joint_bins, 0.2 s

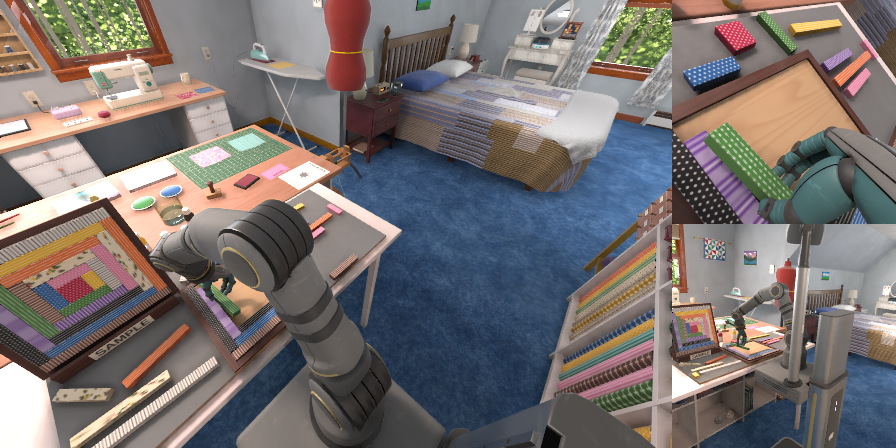R joints 0 23 14 105 -25 57 111, 466 58 68, -5 36 -93, 12 -92 -36, 18, tips 13 24 104, 19 55 105, 6 55 105. Torso joints 553. Base. Camera -4 99 669, 49 -52 -70, -73 -69 0

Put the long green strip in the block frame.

131 128 125 131 134 125 135 10 128 128 128 128 128 128 128 128 128 128 128 128 128
